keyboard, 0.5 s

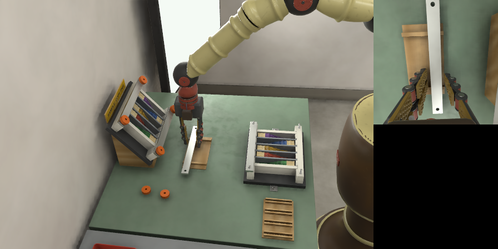R -63 988 1069, 0 100 0, -98 0 18, 35. Base. Camera 1022, -6 65 76, 100 8 0

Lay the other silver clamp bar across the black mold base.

> x24
